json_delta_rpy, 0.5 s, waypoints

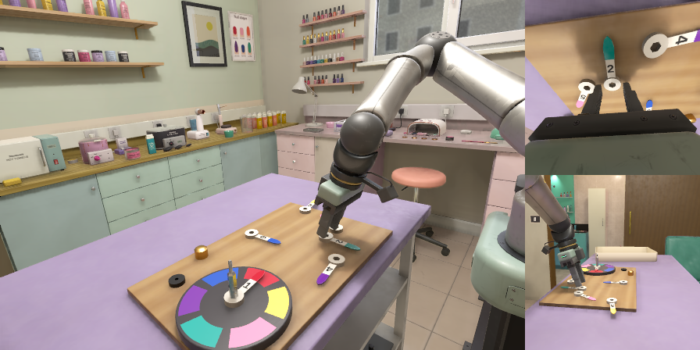R 169 -362 44, -1 -31 -95, 100 -3 0, 36. Camera 673 -68 351, -69 -66 -30, -68 73 -6

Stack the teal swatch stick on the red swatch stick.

{"arm": {"position": {"x": -1.0, "y": -4.4, "z": -15.3}, "rotation": {"roll": 0.0, "pitch": 0.0, "yaw": -0.1}}}
